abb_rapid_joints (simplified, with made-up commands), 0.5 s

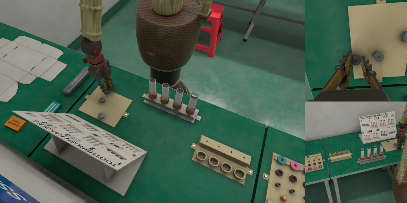R joints 9 22 44 92 0 21 -101, 524 -77 36, 0 0 -100, 100 3 0, 24. Torso joints 298. Base. Camera 895 424 787, -47 -29 -84, -50 86 -2
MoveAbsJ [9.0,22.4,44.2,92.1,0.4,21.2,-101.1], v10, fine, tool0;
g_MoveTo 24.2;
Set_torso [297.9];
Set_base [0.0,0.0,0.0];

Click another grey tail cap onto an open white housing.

MoveAbsJ [8.0,18.1,43.0,94.9,0.3,23.9,-100.0], v80, fine, tool0;
g_MoveTo 13.3;
Set_base [0.1,0.2,0.0];
